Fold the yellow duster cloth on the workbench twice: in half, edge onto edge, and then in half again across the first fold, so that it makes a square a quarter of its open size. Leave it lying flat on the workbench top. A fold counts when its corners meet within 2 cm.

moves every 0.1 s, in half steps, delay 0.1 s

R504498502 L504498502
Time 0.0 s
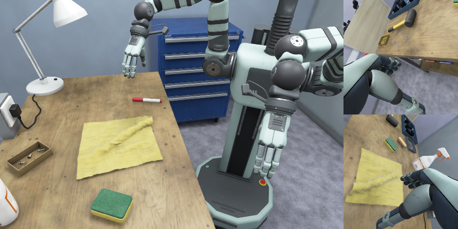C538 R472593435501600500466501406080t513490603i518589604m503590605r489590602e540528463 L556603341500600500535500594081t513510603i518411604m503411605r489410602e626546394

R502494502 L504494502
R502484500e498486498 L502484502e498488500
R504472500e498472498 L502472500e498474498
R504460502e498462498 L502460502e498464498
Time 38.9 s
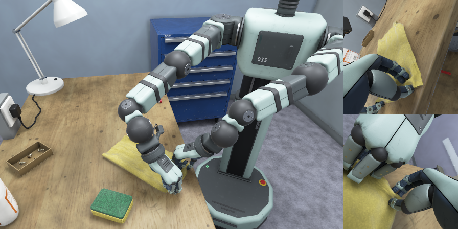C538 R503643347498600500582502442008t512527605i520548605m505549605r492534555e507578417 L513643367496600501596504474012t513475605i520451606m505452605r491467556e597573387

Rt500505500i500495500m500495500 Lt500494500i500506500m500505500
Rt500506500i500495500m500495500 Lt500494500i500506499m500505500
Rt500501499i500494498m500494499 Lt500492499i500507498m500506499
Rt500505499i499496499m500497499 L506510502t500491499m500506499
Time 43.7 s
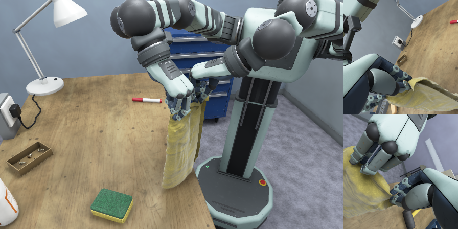C538 R505574343500600500575500434000t513532605i521542605m505542605r491536547e508539421 L517574360483598506593518468000t511469605i521461605m503460606r491464547e608537385

hold
hold
hold
hold
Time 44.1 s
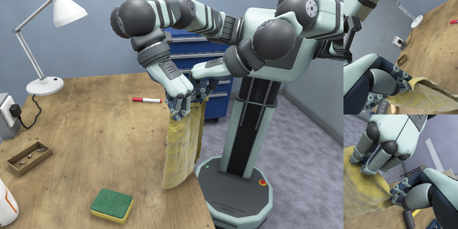C538 R505574343500600500575500434000t513532605i521542605m505542605r491536547e508539421 L517574360483598506593518468000t511469605i521461605m503460606r491464547e608537385

hold
hold
hold
hold
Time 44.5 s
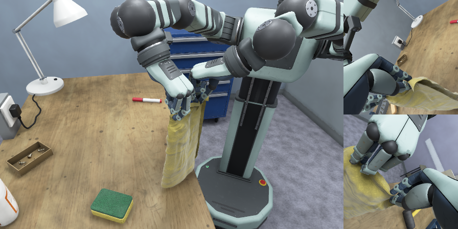C538 R505574343500600500575500434000t513532605i521542605m505542605r491536547e508539421 L517574360483598506593518468000t511469605i521461605m503460606r491464547e608537385

hold
hold
hold
hold
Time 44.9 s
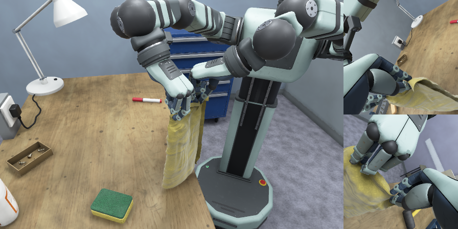C538 R505574343500600500575500434000t513532605i521542605m505542605r491536547e508539421 L517574360483598506593518468000t511469605i521461605m503460606r491464547e608537385

hold
hold
hold
hold
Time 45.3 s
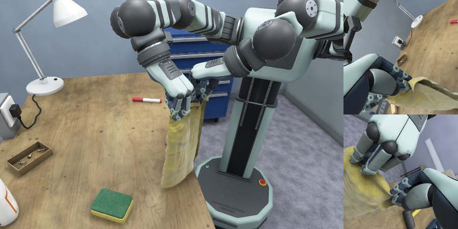C538 R505574343500600500575500434000t513532605i521542605m505542605r491536547e508539421 L517574360483598506593518468000t511469605i521461605m503460606r491464547e608537385

hold
hold
hold
hold
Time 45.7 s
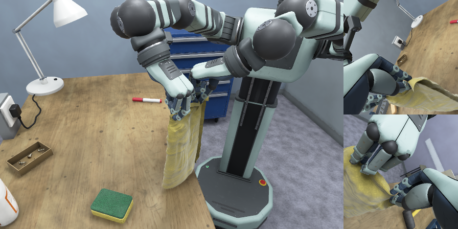C538 R505574343500600500575500434000t513532605i521542605m505542605r491536547e508539421 L517574360483598506593518468000t511469605i521461605m503460606r491464547e608537385

hold
hold
hold
hold
hold
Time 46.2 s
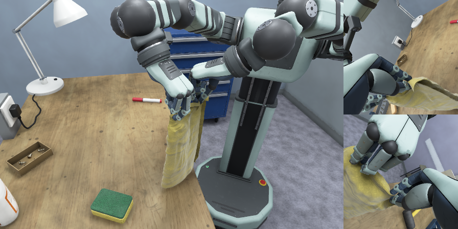C538 R505574343500600500575500434000t513532605i521542605m505542605r491536547e508539421 L517574360483598506593518468000t511469605i521461605m503460606r491464547e608537385

hold
R497508510 L497510510
R487516517 L489524515500500502500
R479522521 L481530521502500504500
R477522525 L477530523502500506500
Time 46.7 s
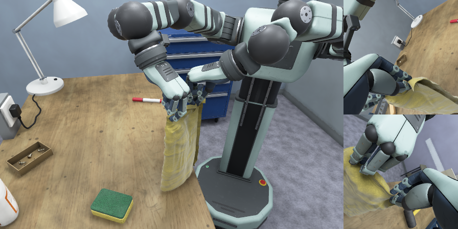C538 R503576345500600500575500434000t513532605i521542605m505542605r491536547e507539421 L515577362482598506593518468000t511469605i521461605m503460606r491464547e607538384

R474524527 L472528526502500508500
R468524530 L470526530503500510500
R466526534 L466524532505500514500
R462528536 L464528534505500514500
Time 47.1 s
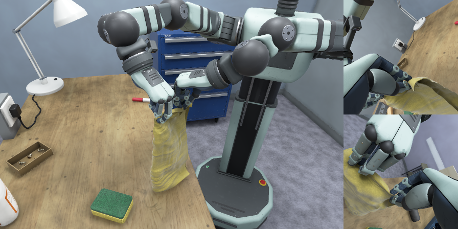C538 R495582350500600500575500434000t513532605i521542605m505542605r491536547e503540424 L508583368476597508592525469000t511468605i521461605m503459606r491464547e606543383

R462534536 L462532534505500514500
R462538536 L462538534505500514500
R462544536 L464546534503500514500
R464552534 L466552532503500514500
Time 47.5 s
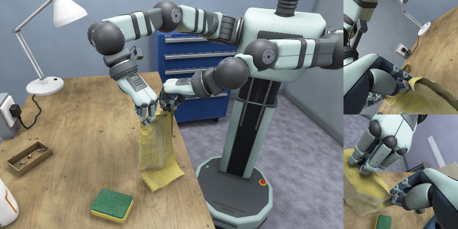C538 R486590357500600500575500434000t513532605i521542605m505542605r491536547e498543427 L498591375466593512588536470000t511468605i521461605m503460606r491464547e603551383

R470560528e483524511 L472558526503500512500
R477564525e487518509 L477564523503500510500
R483562521e488524505 L483562517504500508500
R489562517 L487560515502500508500
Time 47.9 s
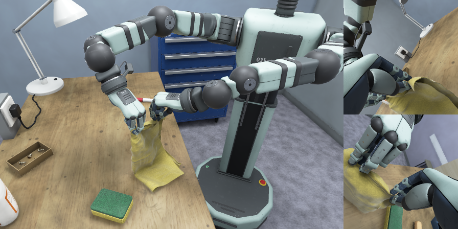C538 R478603363500600500575500434000t513532605i521542605m505542605r491536547e495548430 L491604380459590514585544471000t511468605i521460605m503459606r491464547e600562384

R495556512 L493556510
R500548508 L498548508500500504500
R502526506 L502526504
L506508504
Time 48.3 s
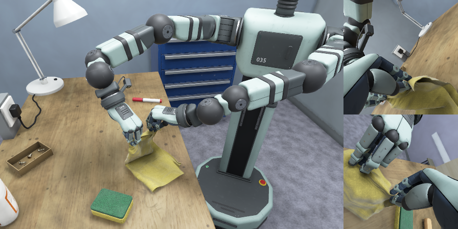C538 R476615364500600500575500434000t513532605i521542605m505542605r491536547e493553430 L488615381455588515583547471000t511468605i521460605m503460606r491464547e597571387

R506498504
hold
hold
hold
L504496502
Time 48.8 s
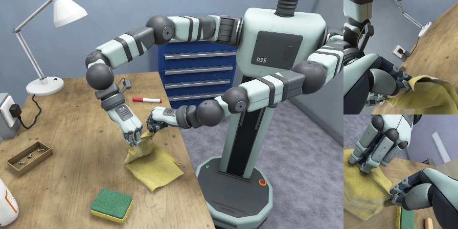C538 R476615364500600500575500434000t513532605i521542605m505542605r491536546e493554430 L488616382455588515583547471000t511468605i521460605m503459606r491464547e597572387

L504496500
hold
hold
R521506487500502500500 L523502487500502496500
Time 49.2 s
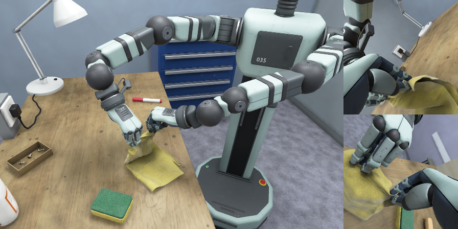C538 R476615364500600500575500434000t513532605i521542605m505542605r491536547e493554430 L488616381455588515583547471000t511468605i521460605m503460606r491464547e596572388

R538516472500506500500 L540510468498502494500
R550530461500508500500 L553524455496504492500
R552540459500508502500 L555538455496504492500
R546548465500508500500 L548546461498504492500
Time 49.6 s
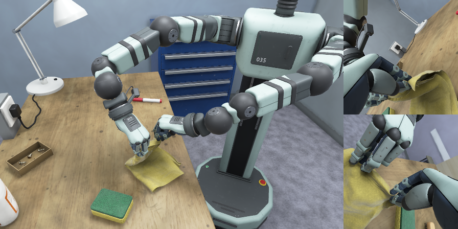C538 R483620357500600500572500431000t513532605i521542605m505542605r491536546e497554425 L496620374460591514585542468000t511468605i521460605m503460606r491464547e600571384

R538548472500508500500 L540548470499504490500
R527546482498508500500 L529544480496502492500e483526523
R521538487498506500500 L523536487496502494500e483524523
R516520495 L516522495
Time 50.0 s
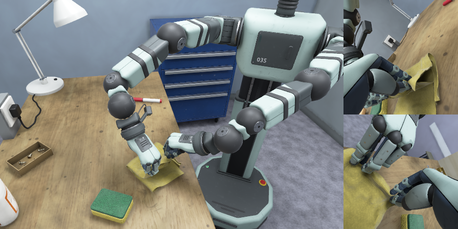C538 R489631351500600500568500427000t513532605i521542605m505542605r491536546e502557419 L503630367466593514586537466000t511468605i521460605m503460606r491464547e600576385

hold
hold
hold
R504498504
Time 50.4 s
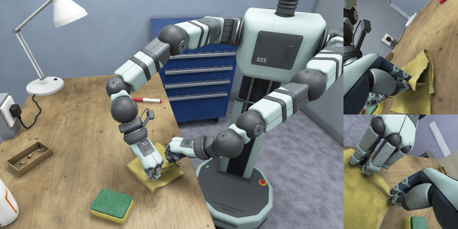C538 R490633350500600500568500426000t513532605i521542605m505542605r491536546e503558418 L504632366467593513587536465000t511468605i521460605m503460606r491464547e599577387

hold
L506496506
L508496506
hold
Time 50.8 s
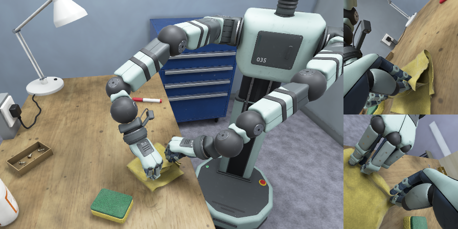C538 R490633350500600500568500426000t513532605i521542605m505542605r491536546e503559418 L504632366467593513587536465000t511468605i521460605m503460606r491464547e599577386

L508496504
hold
hold
R504472506500498500500 L504474508500498500500
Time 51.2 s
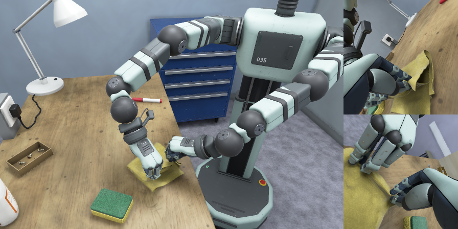C538 R490633350500600500568500426000t513532605i521542605m505542605r491536546e503559418 L504632366467593513587536465000t511468605i521460605m503460606r491464547e599577386

R502446508500494500500 L501448512498496498500
R504426508500492502500 L501430514498494498500
R506418508500492502500 L501422514500494498500
R508412508500490500500 L501414512498492496500
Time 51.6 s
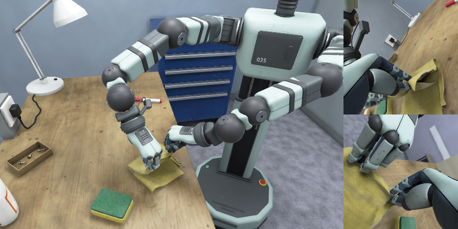C538 R490621351500600500571500429000t513532605i521542605m505542605r491536546e503554420 L503621368468594511588534468000t511468605i521460605m503459606r491464547e603570381

R510408509500490500500 L501408512498492494500
R510406507500490500500 L503406510498492494500
R516406505500490500500 L508406508498494494500
R520412503500490500500 L514412505498494492500
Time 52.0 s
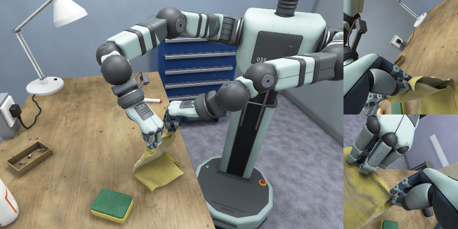C538 R491602352500600500576500435000t513532605i521542605m505542605r491536546e501547423 L503602370471595508591530473000t511468605i521461605m503459606r491464547e606557380

R528418500500490500500 L518418501498494492500
R530428498502492500500 L522428499498494492500
R530436496500494500500 L524436497496494492500
R528444496500494500500 L522442497498496492500
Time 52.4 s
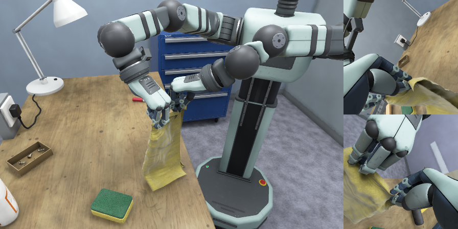C538 R495585351500600500580500440000t513532605i521542605m505542605r491536546e501542425 L506585369477597506594524476000t511468605i521461605m503460606r491464547e607544382

R526450498500494500500 L522450499498496492500
R524460497500496500500 L520458499498496494500
R522468497 L516466499498498494500
R516480501500498500500 L512480499
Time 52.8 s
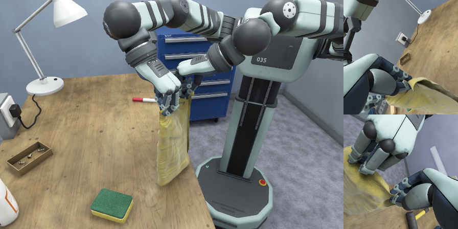C538 R500575349500600500582500443000t513532605i521542605m505542605r491536546e503539424 L510575368482598504596519479000t511468605i521461605m503460606r491464547e608536385

hold
hold
L504500502
hold
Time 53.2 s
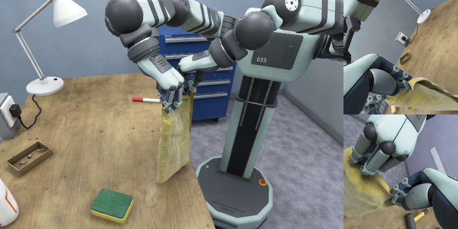C538 R500573349500600500583500444000t513532605i521542605m505542605r491536546e504538424 L511573368483599504596517479000t511468605i521461605m503460606r491464547e607535386

hold
hold
L504500502
hold
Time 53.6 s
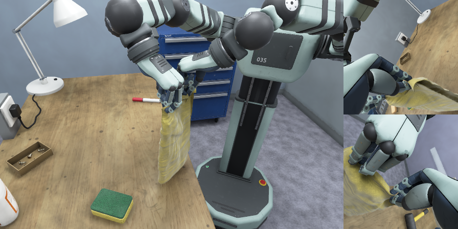C538 R501573349500600500583500444000t513532605i521542605m505542605r491536546e504538424 L511573368483598503596517479000t511468605i521461605m503460606r491464547e607535386

hold
hold
hold
hold
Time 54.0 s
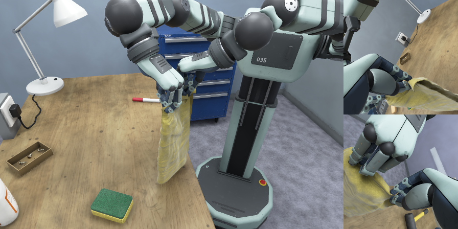C538 R500573349500600500583500444000t513532605i521542605m505542605r491536546e504538424 L511573368483598504596517479000t511468605i521461605m503460606r491464547e607535386

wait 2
R502502496 L502502494
R501506488 L501506488
R503510486 L503510486
R505512488 L505512486
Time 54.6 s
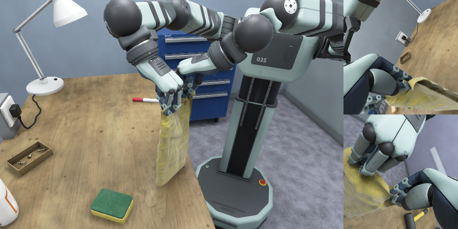C538 R500574347500600500583500444000t513532605i521542605m505542605r491536546e505540423 L510574366483599504596517479000t511468605i521461605m503460606r491464547e606536387

R511512491 L511512491
R516512493 L514512493
R520510495 L518510493
R520508497 L520508495500498498500
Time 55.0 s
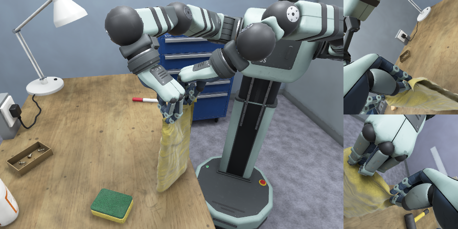C538 R501577344500600500583500444000t513532605i521542605m505542605r491536546e506543420 L511577363483598504596517479000t511468605i521461605m503460606r491464547e606537386

R520506499 L520508495
R518506499 L518506497498500498500
hold
R508500502 L508500502
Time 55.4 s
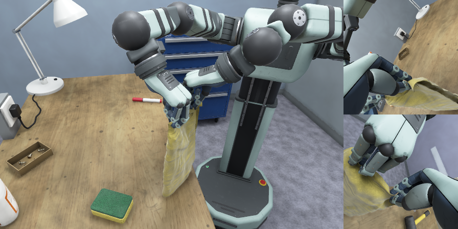C538 R504579343500600500583500444000t513532605i521542605m505542605r491536546e507543419 L515579361485599503597516479000t511468605i521461605m503460606r491464547e609537383

hold
hold
hold
hold
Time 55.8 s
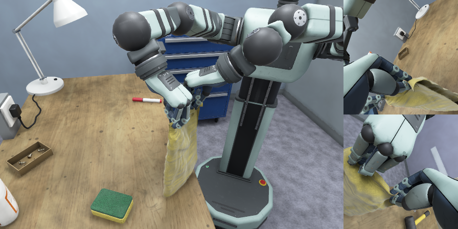C538 R505579342500600500583500444000t513532605i521542605m505542605r491536546e507543419 L515579361485599503597516479000t511468605i521461605m503460606r491464547e610537383

hold
hold
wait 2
R500506508 L498504506
R493510512 L491510510
